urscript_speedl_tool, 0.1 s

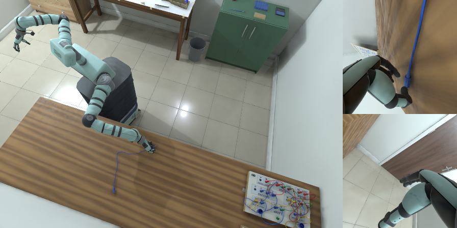R -1094 1196 1179, -11 99 10, -58 1 -81, 81, tips 13 -10 103, 18 89 104, 3 90 105. L -30 1370 435, 62 72 31, -44 0 90, 15, tips 14 -20 91, 14 -58 91, 6 -37 55. Base. Camera 1384, 6 89 46, 100 -7 0

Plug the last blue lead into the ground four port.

speedl(in_tool([-0.003, -0.002, 0.002, 0.00, 0.00, 0.00]), a=5) # right
rq_move(0) # right
set_thumb([0.000, 0.000, 0.000]) # right
set_index([0.000, 0.000, 0.000]) # right
set_middle([0.000, 0.000, 0.000]) # right
speedl(in_tool([0.009, 0.003, -0.109, 0.00, 0.00, 0.00]), a=5) # left
rq_move(210) # left
set_thumb([0.000, 0.000, 0.000]) # left
set_index([0.000, 0.000, 0.000]) # left
set_middle([0.000, -0.005, 0.020]) # left
set_base([0.000, 0.000, 0.00])
